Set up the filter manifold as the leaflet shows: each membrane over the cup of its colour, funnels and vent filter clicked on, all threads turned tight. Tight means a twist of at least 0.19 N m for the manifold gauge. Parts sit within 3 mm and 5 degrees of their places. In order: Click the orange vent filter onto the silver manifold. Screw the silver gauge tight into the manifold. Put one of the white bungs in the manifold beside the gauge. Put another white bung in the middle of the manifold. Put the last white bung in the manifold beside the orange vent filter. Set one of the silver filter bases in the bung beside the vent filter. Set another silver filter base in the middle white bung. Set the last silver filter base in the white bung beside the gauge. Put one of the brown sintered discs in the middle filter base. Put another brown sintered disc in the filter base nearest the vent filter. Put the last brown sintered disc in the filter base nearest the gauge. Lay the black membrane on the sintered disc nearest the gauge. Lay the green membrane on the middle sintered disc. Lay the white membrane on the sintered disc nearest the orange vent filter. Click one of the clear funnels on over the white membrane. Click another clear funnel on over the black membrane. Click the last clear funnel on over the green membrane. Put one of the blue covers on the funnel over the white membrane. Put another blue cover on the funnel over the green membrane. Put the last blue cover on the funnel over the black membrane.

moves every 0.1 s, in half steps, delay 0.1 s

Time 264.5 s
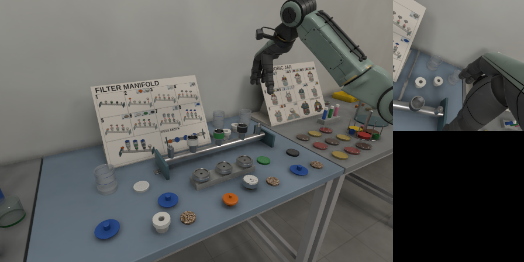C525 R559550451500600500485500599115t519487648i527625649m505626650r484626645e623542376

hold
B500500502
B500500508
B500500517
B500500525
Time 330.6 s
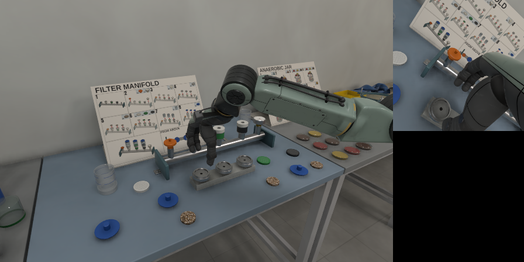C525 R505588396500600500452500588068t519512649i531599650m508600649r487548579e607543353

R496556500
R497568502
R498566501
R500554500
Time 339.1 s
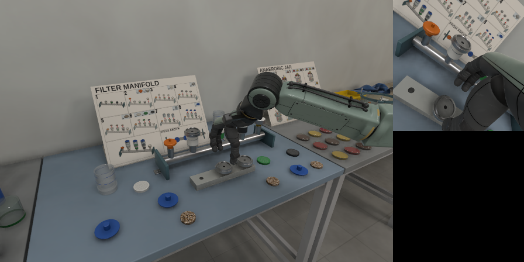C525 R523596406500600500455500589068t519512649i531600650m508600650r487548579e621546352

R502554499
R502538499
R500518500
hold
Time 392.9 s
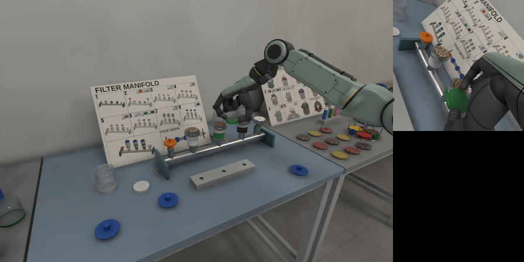C525 R530576435500600500412501547026t522525630i522585631m508554576r486552567e618544365

R455480530501504502500
R467486522501504502500
R484492512
hold
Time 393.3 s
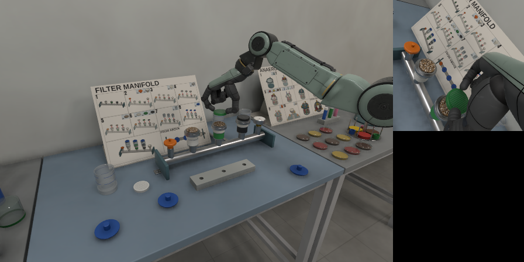C525 R521572441500600500413500549026t522525630i522585631m508554576r486552567e609540373

hold
R501522502
R499544503
R498546501
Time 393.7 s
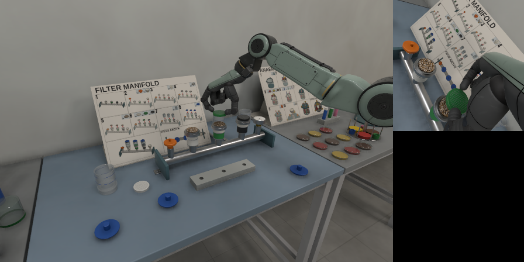C525 R521576441500600500413500549026t522525630i522585631m508554576r486552567e609540373

R500534500
R500524500
R502516499
R500510500
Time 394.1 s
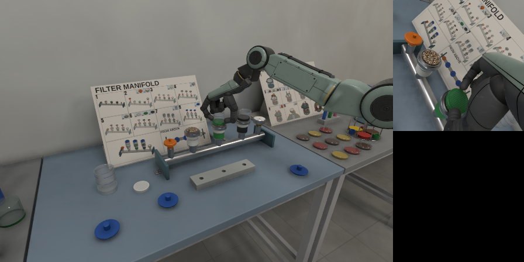C525 R521583441500600500413500549026t522525630i522585631m508554576r486552567e610541372

R500508500
hold
hold
R500504500t499505498i501494498
Rt500499500i500499500
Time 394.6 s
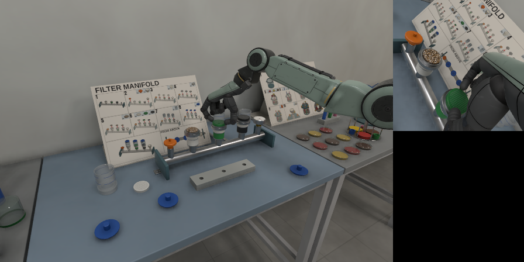C525 R521583441499600500413499549026t522525630i522585631m508554576r486552567e610541371

Ri500501500
Rt500499500
R500498500t500499500i500502500
R500494500t500498500i500502500
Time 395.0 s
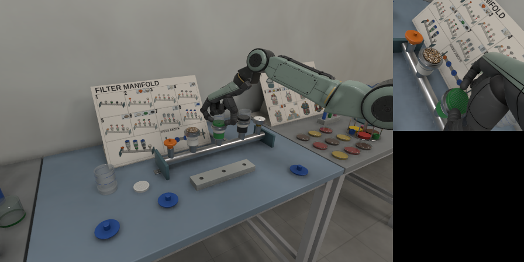C525 R521584441500600500413500549027t522524630i522586631m508554576r486552567e610541371

R496482498t499496503i499505502m500499503r500499502
R488468491t499497502m500498507r501498507
R469460476t499499501m500498509r501497508
R451460462m500499508r501498508
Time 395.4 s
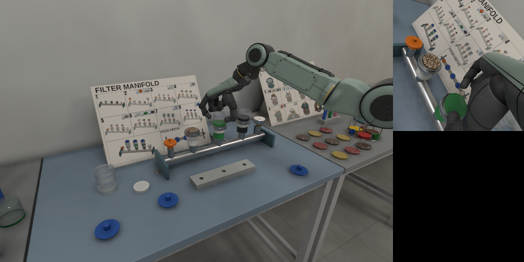C525 R519579440499600500413499549032t522520632i521591632m508553581r486550572e609541372

R438458451m500500506r500499505
R430456446r500500504
R429456445m500500502
R429456445
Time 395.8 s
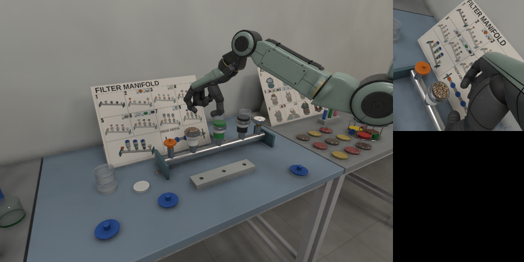C525 R505570429500600500413500549032t521521631i521591633m508552588r487548579e602539371

R429454445m500500501
R429454445
R429454445
R429454445
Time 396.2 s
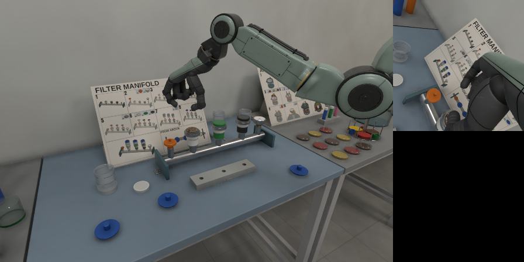C525 R489560417500600500413500549032t521521631i521591633m508552589r487549580e591534370

R429452445
R432452445
R432452445500500500500
R432454445
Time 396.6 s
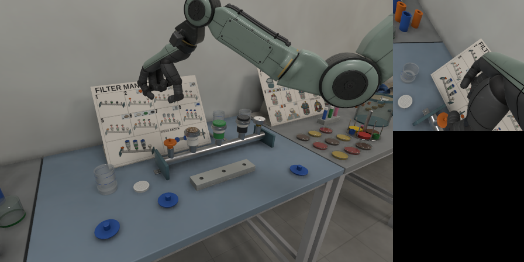C525 R473549405500600500413500549032t521521631i521591633m508552589r487549580e578527368

R435456451
R443460455
R456470466
R469478476
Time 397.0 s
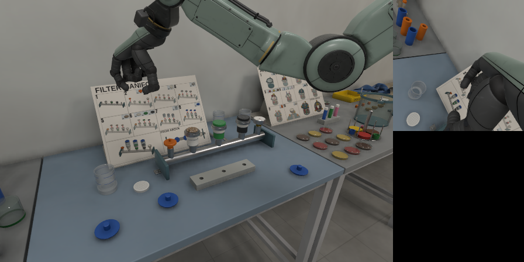C525 R460540394500600500413500549032t521521631i521591633m508552589r487549580e566518365

R485488486
hold
hold
R501498502
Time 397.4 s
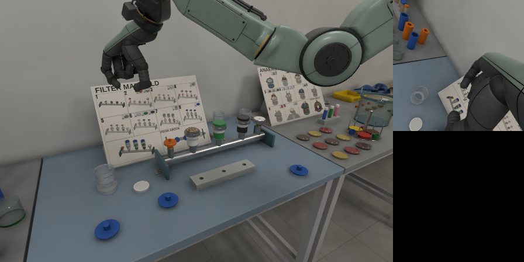C525 R457538392500600500413500549032t521521631i521591633m508552589r487549580e562514363

hold
hold
R500502500
R500510500e500508500
R500520500e498520501
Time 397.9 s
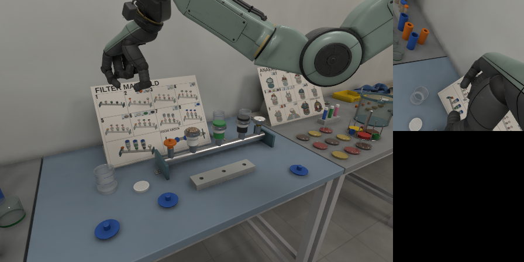C525 R457538392500600500413500549032t521521631i521591633m508552589r487549580e562515363

R500528500e498530501
R500536500e500536500
R500544500e503540501
R501550502e503542501
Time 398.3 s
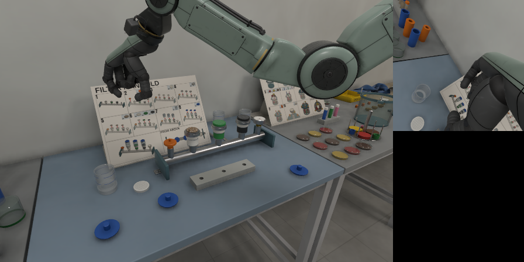C525 R457544392500600500413500549032t521521631i521591633m508552589r487549580e563521363

R501544502e501540502
R500540500e500540500
R500538500e500540500
R500540500e500540500
